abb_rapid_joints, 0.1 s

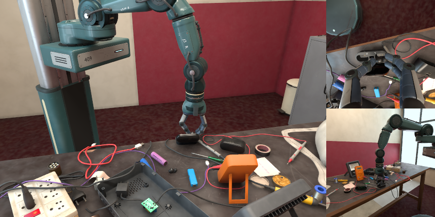R joints 3 -17 69 94 0 17 -22, 524 70 45, 0 0 -100, 82 57 0, 17, tips 0 -17 122, 10 16 123, -10 15 123. Torso joints 769. Camera 834 -552 477, -52 73 -44, 82 57 -2
MoveAbsJ [3.2,-16.6,68.9,93.9,0.3,17.1,-21.7], vmax, fine, tool0;
g_MoveTo 17.5;
Set_thumb [0.0,-16.8,121.7];
Set_index [9.7,15.6,123.3];
Set_middle [-9.7,14.6,122.9];
Set_torso [768.6];

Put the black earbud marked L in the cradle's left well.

MoveAbsJ [3.2,-16.3,70.6,92.6,0.3,16.5,-21.9], vmax, fine, tool0;
g_MoveTo 2.5;
Set_thumb [0.0,-14.8,121.2];
Set_index [9.7,13.6,122.8];
Set_middle [-9.7,12.8,121.8];
